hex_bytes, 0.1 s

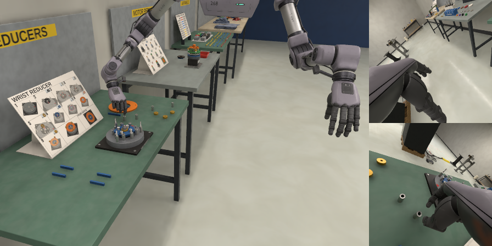R -328 630 1335, 0 100 0, 57 0 -82, 12, tips 16 28 124, 22 65 125, 5 44 74, -11 40 66, -27 37 59. L 488 392 776, 0 100 0, 25 0 97, 96, tips 15 12 123, 26 -105 124, 5 -106 125, -16 -106 122, -40 -102 103. Base. Camera 692, 1 46 89, 100 -3 0

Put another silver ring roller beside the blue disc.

82D7F5866800800800DFE800800800800800800800800800800800800800800800800800800800800800000800800800800800800800800800800800800800800800800800800
